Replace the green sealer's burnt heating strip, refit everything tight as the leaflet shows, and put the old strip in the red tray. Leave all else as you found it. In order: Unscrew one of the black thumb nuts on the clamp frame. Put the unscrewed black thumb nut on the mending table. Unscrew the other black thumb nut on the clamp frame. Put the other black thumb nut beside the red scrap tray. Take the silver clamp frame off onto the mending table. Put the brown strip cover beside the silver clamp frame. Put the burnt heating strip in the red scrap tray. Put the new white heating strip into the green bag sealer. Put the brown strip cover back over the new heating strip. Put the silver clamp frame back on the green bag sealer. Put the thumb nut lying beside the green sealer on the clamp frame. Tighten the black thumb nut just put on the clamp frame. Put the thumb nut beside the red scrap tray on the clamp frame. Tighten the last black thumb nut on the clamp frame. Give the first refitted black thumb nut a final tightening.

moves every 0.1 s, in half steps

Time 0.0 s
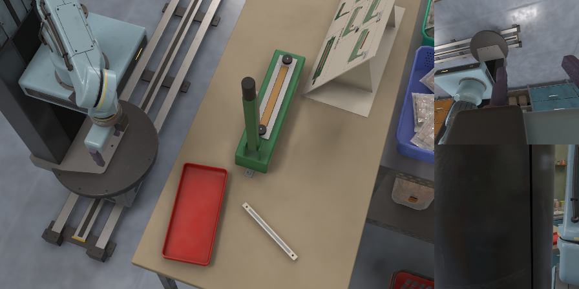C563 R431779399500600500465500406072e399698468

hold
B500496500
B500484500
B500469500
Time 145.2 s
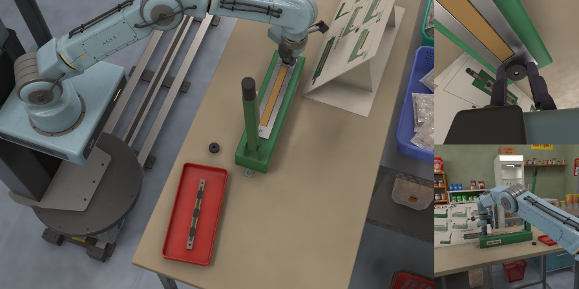C563 R541809471501600500437500578026e460749473

R503502490500496500511
R509502495498444501500
R513502500498408501500
R510502513500394500500
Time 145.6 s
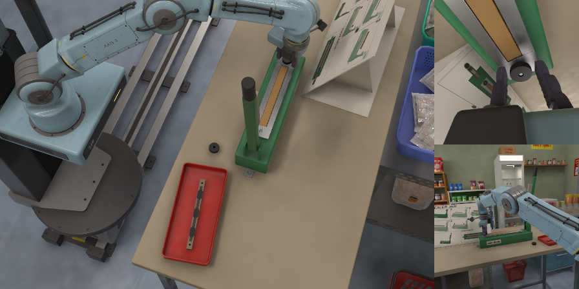C563 R543810471500600500415500553037e461751471

R505500516500392500500
R502500516500394500500
R498500517500394500500
R495498517500394500500
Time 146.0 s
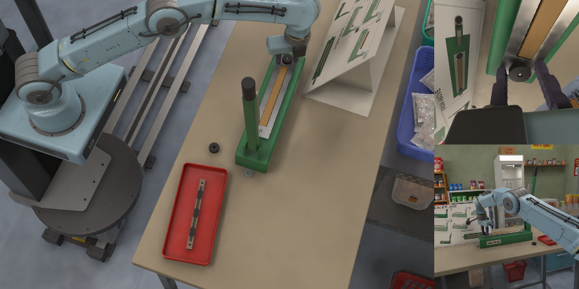C563 R543810475500600500403500474037e462752469

R492500516500392500500
R488502514500388500500
R486500511500388500500
R485498507499390498500
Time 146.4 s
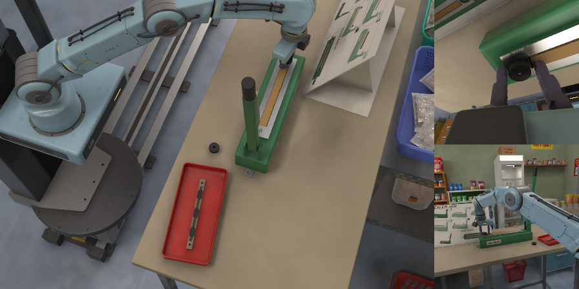C563 R541810477500600500445500416037e461749467

R482500504500388500500
R481498502500390500500
R483500495500390500500
R485500494500392500500
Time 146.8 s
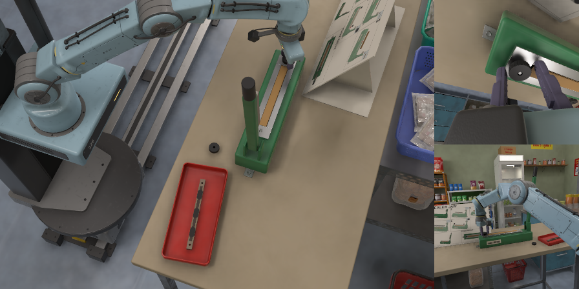C563 R538810478500600500527500404037e459744463

R487500490500394500500
R489500489500394500500
R492500486502394499500
R496498485500396497500
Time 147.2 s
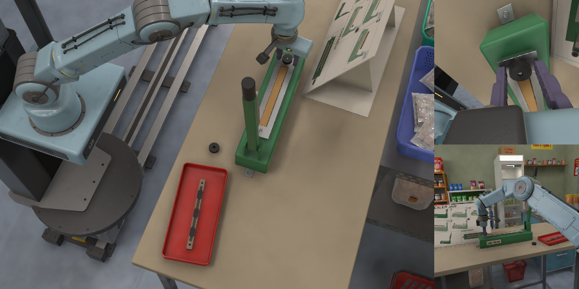C563 R535810475500600500593500462037e458741457

R500498484499398498493
R504500489500426500500
R506502495500470500485
R505500503500520500500
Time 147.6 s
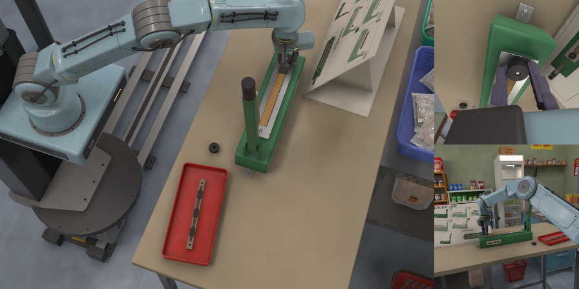C563 R535810473500600500599500514028e458742453

R499500508501568502500
R501500512501594502500
R504500512500604500495
R506500511500606500500
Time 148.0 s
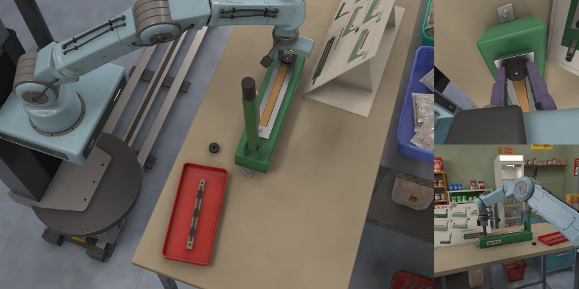C563 R536810475500600500588500453026e458742457

R507500509500604500500
R511500507500606500500
R512500506501608502500
R512500503501610502500
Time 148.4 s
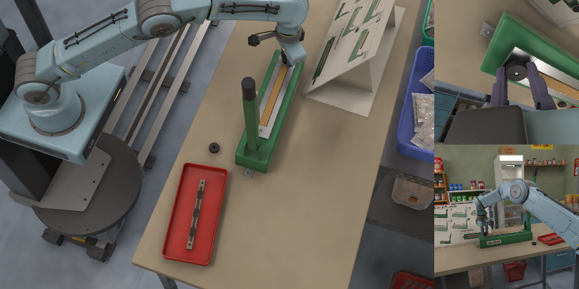C563 R538810477500600500527500404026e459744463

R514500499500612500500
R512500496500610500500
R512500493500612500500
R511500491501612502500
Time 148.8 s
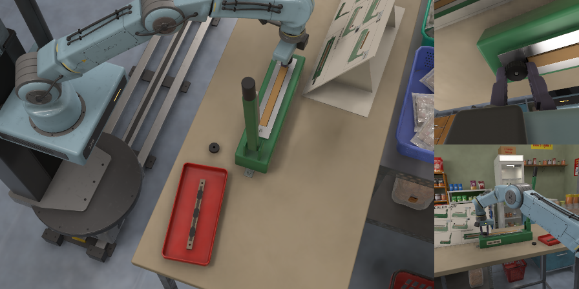C563 R541810477500600500445500417026e460748468

R509500488501610502500
R507500487500610500500
R503500485500608500500
R500500484500606500500
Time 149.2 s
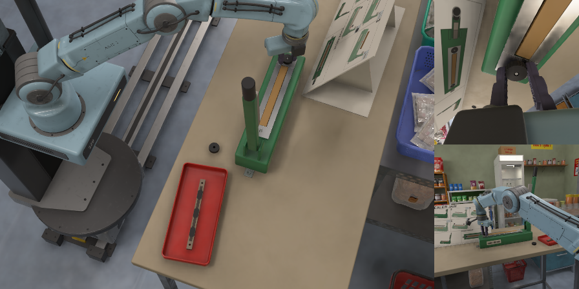C563 R542810475500600500401500485026e461750470

R498502484500604500500
R496502485500606500500
R492502486500606500500
R490502487500600500500e493488508
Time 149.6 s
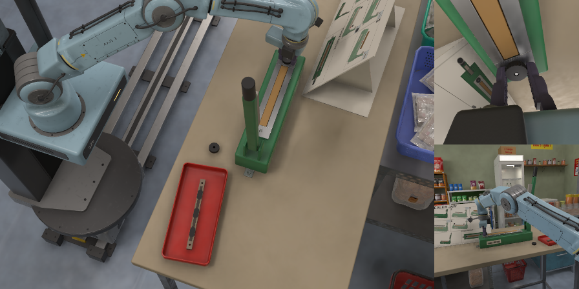C563 R542810472501600500420500561026e460750473

R493502491500566500500e497492505
R496502495500524503500e497500500
hold
R498500497
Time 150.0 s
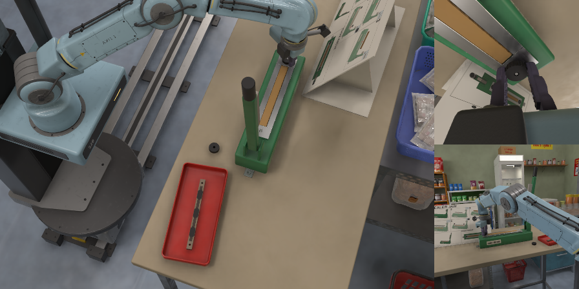C563 R541810471500600500442500581026e460749474

hold
R498500497500500500511
R501500494
R502500493500494500500
R507500499500458500500
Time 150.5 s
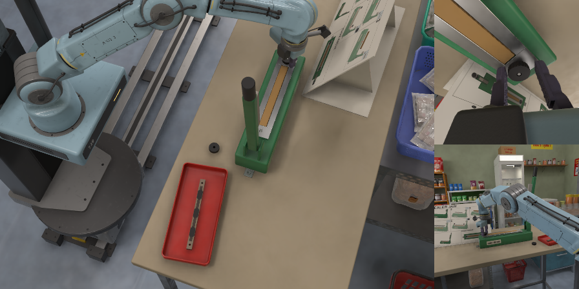C563 R541810470500600500441500581037e460749473

R511500507500416500500
R510500510500398500500
R507500515498396501500
R502500516498396501500
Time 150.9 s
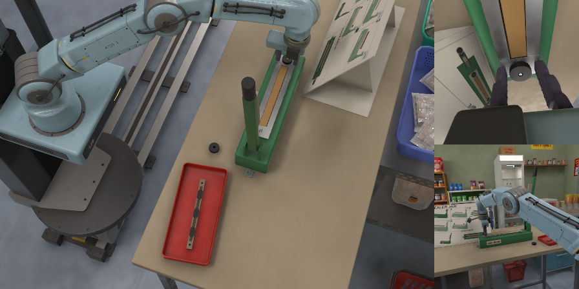C563 R543810472500600500403500523037e462751470

R501502517500394500500
R497500515500392500500
R492500516500390500500
R490500516500390500500
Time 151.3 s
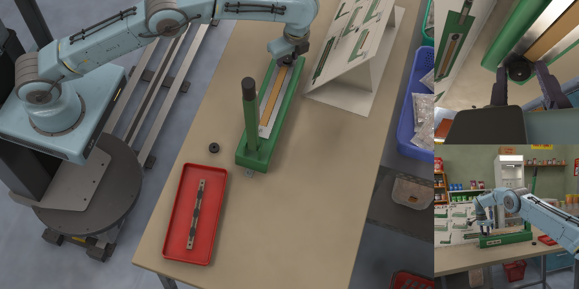C563 R543810476500600500412500453037e462751468

R487500513500390500500
R486498508500390500500
R484500505500388500500
R483500501499392498500
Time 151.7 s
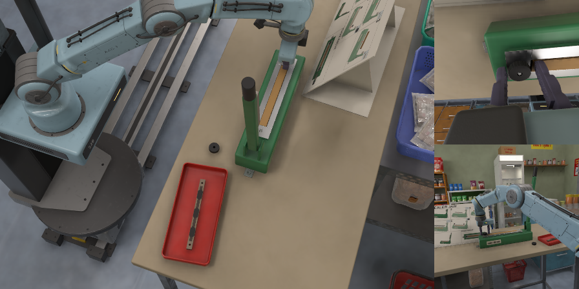C563 R540810478500600500487500401037e460747465

R482498499499390498500
R483500495500392500500
R485500491500394500500
R487500487500394500500
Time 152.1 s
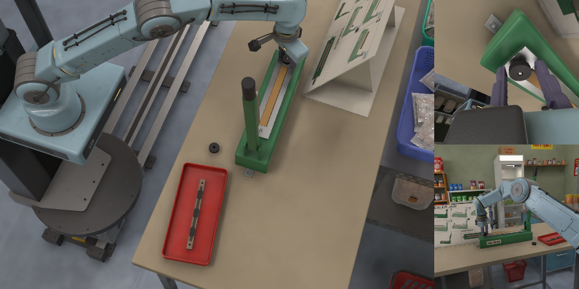C563 R536810477500600500556500417037e458742460

R490498487500394500500
R495500487500396500500
R499500486500398500500
R505500486500412500493
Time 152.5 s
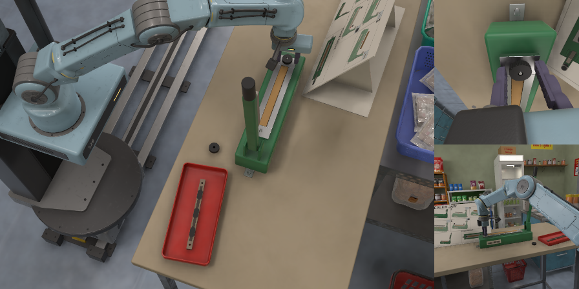C563 R535810474500600500600500493037e458741454

R507500492500450500500
R506500501502498499485
R502500506500550500500
R500502510500588500500
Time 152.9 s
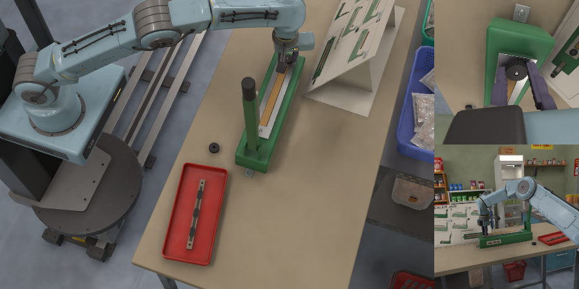C563 R536810474500600500600500498027e458742454

R503502510500602500500
R505502509501604502494
R507502509501606502500
R508502507500606500500
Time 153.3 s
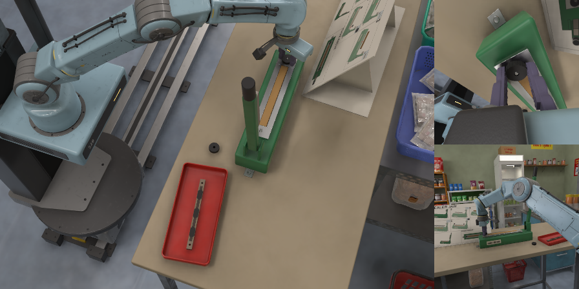C563 R537810476500600500569500428026e458743460

R509502505501608502500
R511502501501610502500
R513502500500610503500
R513502497501610502500
